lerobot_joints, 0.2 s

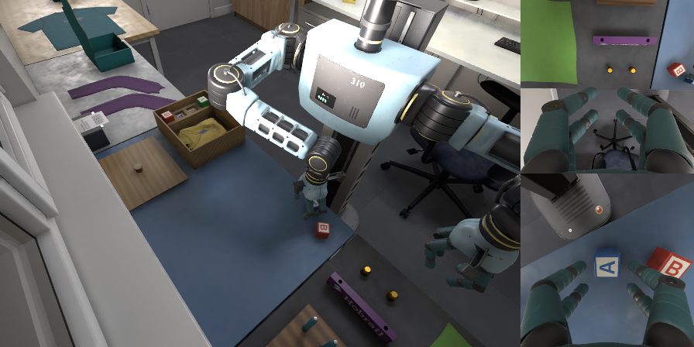R joints 88 2 -101 103 -95 80 -137, 309 83 31, 0 0 -100, 51 86 0, 55, tips 19 -36 131, 19 36 131, -19 36 131, -19 -36 131. L joints 103 93 -80 119 -79 110 -69, 348 407 222, 1 0 -100, -11 -99 0, 26, tips 19 21 131, 19 -21 131, -19 -21 131, -19 21 131. Torso joints 598. Base. Camera 741 259 716, -48 -41 -78, -69 73 4
{"right_j1.pos": 87.6, "right_j2.pos": 1.5, "right_j3.pos": -101.1, "right_j4.pos": 103.3, "right_j5.pos": -94.9, "right_j6.pos": 79.8, "right_j7.pos": -136.6, "right_grip.pos": 50, "right_thumb_x.pos": 18.6, "right_thumb_y.pos": -35.8, "right_thumb_z.pos": 130.9, "right_index_x.pos": 18.6, "right_index_y.pos": 35.8, "right_index_z.pos": 131.4, "right_middle_x.pos": -18.6, "right_middle_y.pos": 36.5, "right_middle_z.pos": 131.3, "right_ring_x.pos": -18.6, "right_ring_y.pos": -36.0, "right_ring_z.pos": 131.1, "left_j1.pos": 102.6, "left_j2.pos": 93.5, "left_j3.pos": -79.7, "left_j4.pos": 119.0, "left_j5.pos": -79.2, "left_j6.pos": 109.7, "left_j7.pos": -69.0, "left_grip.pos": 23, "left_thumb_x.pos": 18.6, "left_thumb_y.pos": 21.0, "left_thumb_z.pos": 131.0, "left_index_x.pos": 18.6, "left_index_y.pos": -21.0, "left_index_z.pos": 131.4, "left_middle_x.pos": -18.6, "left_middle_y.pos": -20.9, "left_middle_z.pos": 131.3, "left_ring_x.pos": -18.6, "left_ring_y.pos": 20.9, "left_ring_z.pos": 131.1, "t1.pos": 597.8, "forward.pos": 0.0, "left.pos": 0.0, "turn_left.pos": 0.0}

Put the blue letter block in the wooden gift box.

{"right_j1.pos": 87.6, "right_j2.pos": 1.6, "right_j3.pos": -101.1, "right_j4.pos": 103.4, "right_j5.pos": -94.9, "right_j6.pos": 79.8, "right_j7.pos": -136.6, "right_grip.pos": 41, "right_thumb_x.pos": 18.6, "right_thumb_y.pos": -30.8, "right_thumb_z.pos": 130.9, "right_index_x.pos": 18.6, "right_index_y.pos": 30.8, "right_index_z.pos": 131.4, "right_middle_x.pos": -18.6, "right_middle_y.pos": 31.5, "right_middle_z.pos": 131.3, "right_ring_x.pos": -18.6, "right_ring_y.pos": -31.0, "right_ring_z.pos": 131.1, "left_j1.pos": 102.6, "left_j2.pos": 93.5, "left_j3.pos": -79.7, "left_j4.pos": 119.0, "left_j5.pos": -79.2, "left_j6.pos": 109.7, "left_j7.pos": -69.0, "left_grip.pos": 23, "left_thumb_x.pos": 18.6, "left_thumb_y.pos": 20.4, "left_thumb_z.pos": 131.3, "left_index_x.pos": 18.6, "left_index_y.pos": -21.1, "left_index_z.pos": 131.7, "left_middle_x.pos": -18.6, "left_middle_y.pos": -21.2, "left_middle_z.pos": 131.5, "left_ring_x.pos": -18.6, "left_ring_y.pos": 21.5, "left_ring_z.pos": 131.3, "t1.pos": 597.8, "forward.pos": 0.2, "left.pos": 0.0, "turn_left.pos": 0.0}
